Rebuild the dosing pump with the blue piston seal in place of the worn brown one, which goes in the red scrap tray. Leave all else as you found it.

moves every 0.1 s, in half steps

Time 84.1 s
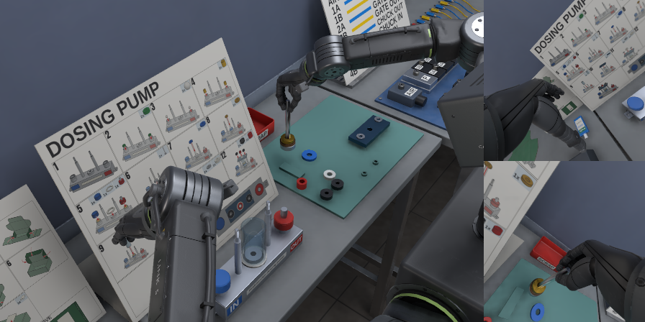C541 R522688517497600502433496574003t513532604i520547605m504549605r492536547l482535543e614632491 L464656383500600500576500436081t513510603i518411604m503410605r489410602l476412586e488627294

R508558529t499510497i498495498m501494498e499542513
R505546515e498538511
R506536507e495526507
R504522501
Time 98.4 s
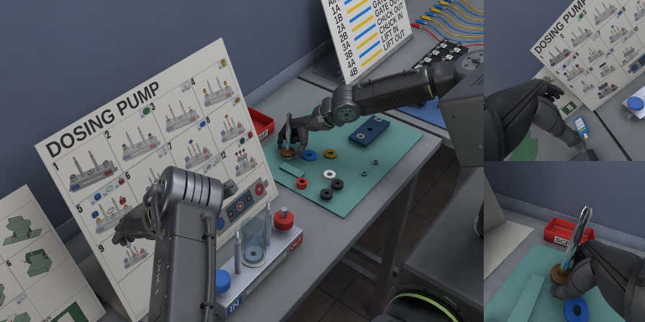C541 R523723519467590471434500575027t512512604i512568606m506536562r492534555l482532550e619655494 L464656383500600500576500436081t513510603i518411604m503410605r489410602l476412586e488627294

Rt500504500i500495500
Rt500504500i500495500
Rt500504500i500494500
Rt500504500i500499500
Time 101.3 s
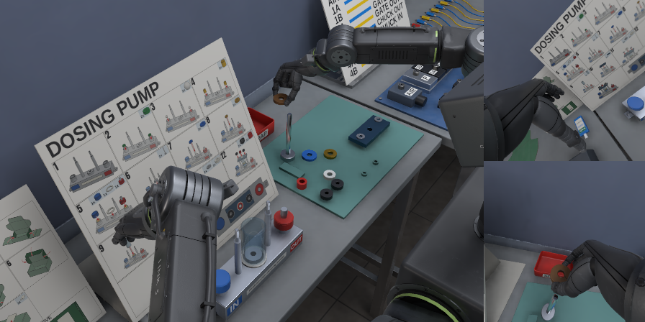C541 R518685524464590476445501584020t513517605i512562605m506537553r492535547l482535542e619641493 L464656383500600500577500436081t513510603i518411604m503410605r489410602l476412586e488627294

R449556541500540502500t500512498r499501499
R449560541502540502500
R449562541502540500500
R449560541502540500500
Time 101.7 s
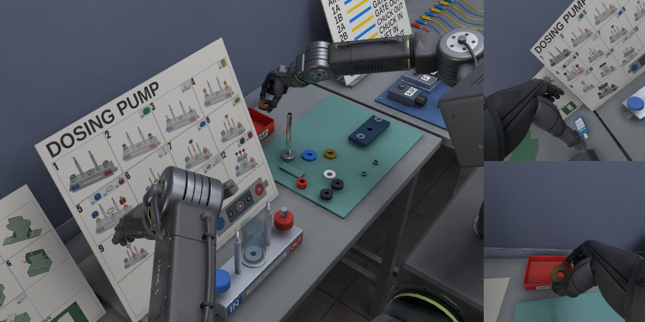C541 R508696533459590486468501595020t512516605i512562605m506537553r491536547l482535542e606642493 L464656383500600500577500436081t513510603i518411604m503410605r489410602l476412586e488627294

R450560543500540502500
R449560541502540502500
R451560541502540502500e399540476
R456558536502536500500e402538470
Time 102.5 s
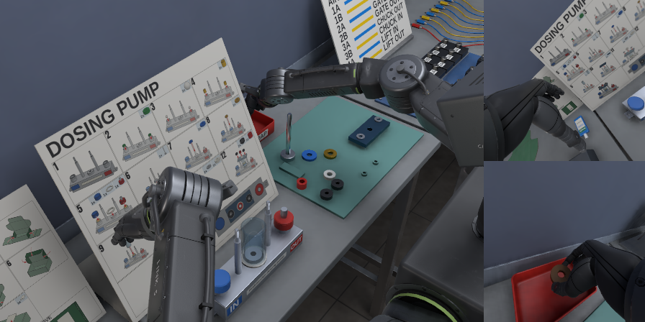C541 R495714544456590501502500600020t512516605i512562605m506537553r491536547l482535542e579653487 L463656383500600500576500436081t513510603i518411604m503410605r489410602l476412586e488627294

hold
hold
hold
R499516496
R495532495
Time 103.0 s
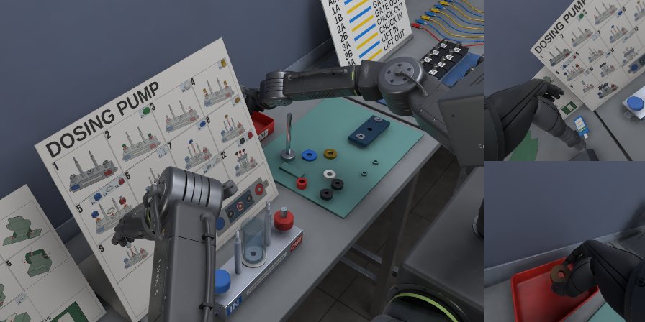C541 R494715544456590502503500600020t512516605i512562605m506537553r491536547l482535542e578655486 L463656383500600500576500436081t513510603i518411604m503410605r489410602l476412586e488627294

R495552495500498500500
R497560497
R502554498
R504540499500500500500
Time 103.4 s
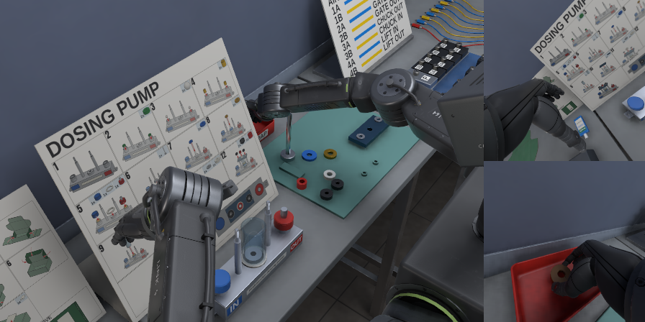C541 R493724544456590501502500600020t512516605i512562605m506537553r491536547l482535542e575661485 L463656383500600500576500436081t513510603i518411604m503410605r489410602l476412586e488627294

R504520499
hold
hold
hold
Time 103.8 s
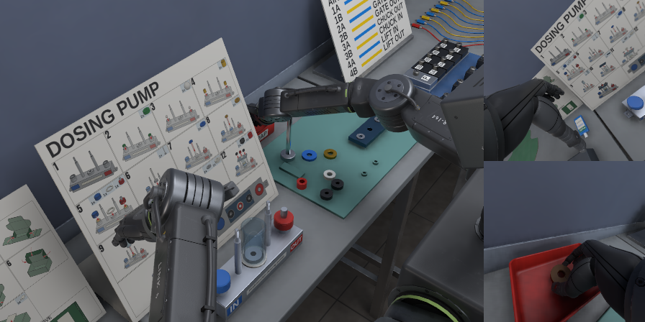C541 R493726544456590502502499600020t512516605i512562605m506537553r491536547l482535542e574663484 L464656382500600500576500436081t513510603i518411604m503410605r489410602l476412586e488627294

hold
hold
R502510500t500506499i501494499
Rt501500500i500499500
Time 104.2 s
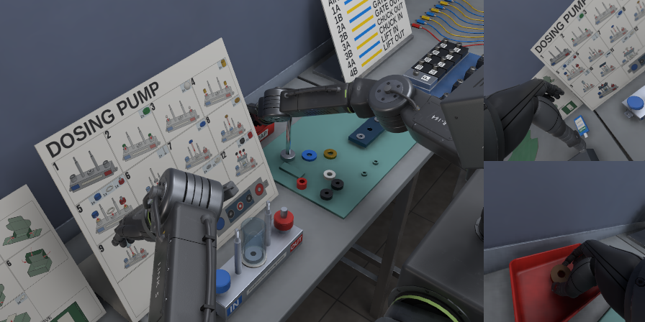C541 R493726544456590502502499600021t512516605i512562605m506537553r491536547l482535542e574663484 L464656383500600500576500436081t513510603i518411604m503410605r489410602l476412586e488626294

Rt500499500i500501500
Rt500498500i500502500
R504496501t500498500i500502500
R506478501t500497500i500503500
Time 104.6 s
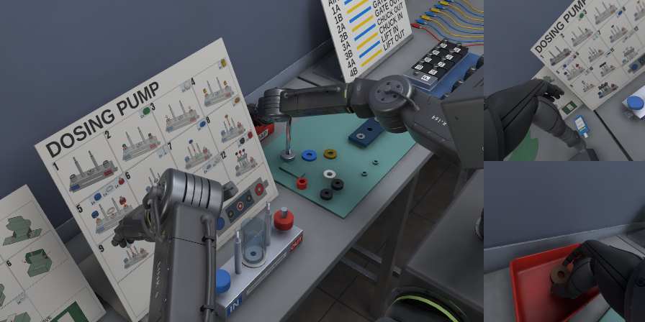C541 R493726544456590501502500600024t512514605i512564605m506537553r491536547l482535542e574663484 L463656383500600500576500436081t513510603i518411604m503410605r489410602l476412586e488626294

R510444498498496498500t500492500i500508500m500499503r500499503l500499503
R519408492500492500500t500493500i500507500m500499506e544430525 Le500500500
R537388480500484500500t500495500m500499506r500498506l501498505e568414531
R551384471500478500500m500500505r500499503l500499502
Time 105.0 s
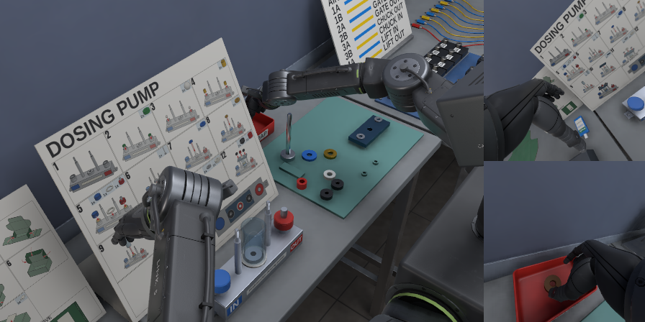C541 R496712542456590499496499600034t512507605i512571605m506536559r491534551l482534546e581653488 L463656383500600500576500436081t513510603i518411604m503410605r489410602l476412586e488627293

R562390466500472500500m500501504l501498503
R572398462498466500500i501500500r500500502l501499502
R581410458498460500500l501499502
R588422453498456500500
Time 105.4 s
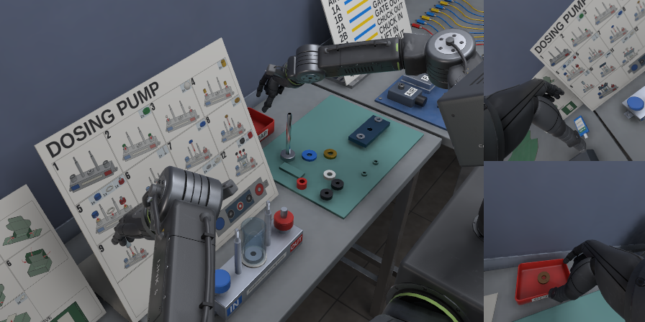C541 R508695536457590490477500597035t512506605i513571605m506537562r491534553l482532549e601642492 L463656383500600500576500436081t513510603i518411604m503410605r489410602l476412586e488627294

R594440449500454500500r500500502l500500501
R595458447498454500500e618500499
R595478447498452500500e615508492
R594500449498452498500l500501501e608520487
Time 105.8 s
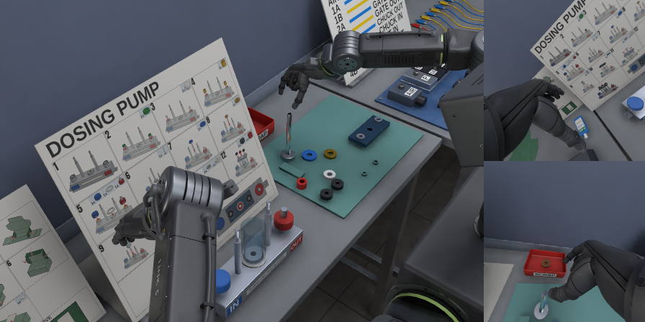C541 R524688527461590480452499588035t512506605i513571605m506537562r491534555l482532549e622641492 L464656383500600500576500436081t513510603i518411604m503410605r489410602l476412586e488627294

R586534453500456498500
R575570460500462498500
R553600470498474500500
R533618483498484500500
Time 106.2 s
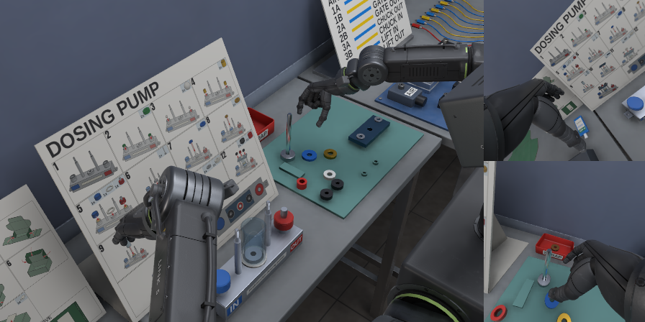C541 R536700520466590472436500576035t512506605i513571605m506537562r491534555l482533550e636648490 L464656383500600500576500436081t513510603i518411604m503410605r489410602l476412586e488627294

R516624490
R507620496
R503598497
R502572498
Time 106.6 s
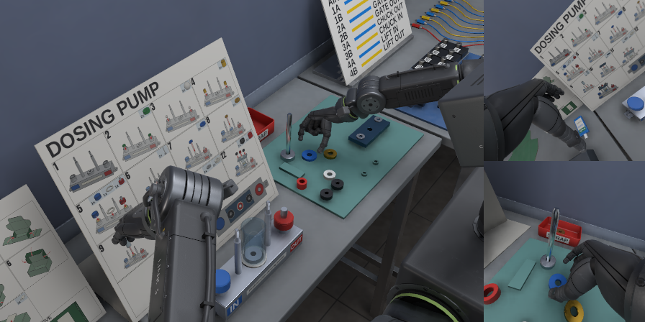C541 R537719519467590471434500575035t512506605i513571605m506537562r491534555l482533550e634653491 L464656383500600500576500436081t513510603i518411604m503410605r489410602l476412586e488627294

R502540498
R502518498
hold
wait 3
Rt501499500i500503500
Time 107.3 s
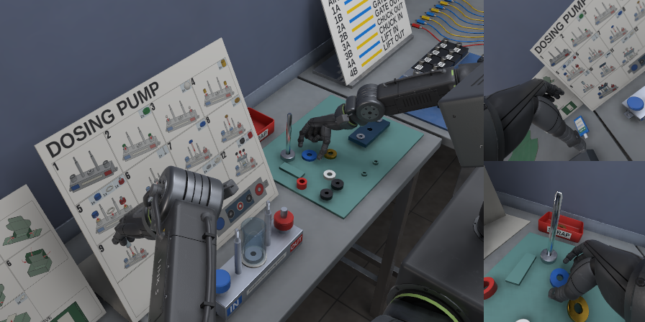C541 R537723519467590471434500575035t512506605i513571605m506537562r491534555l482533550e632655492 L464656383500600500576500436081t513510603i518411604m503410605r489410602l476412586e488627294

Rt500493500i499509500
Rt501487500i500514500
Rt500485499i500514499
Rt500489498
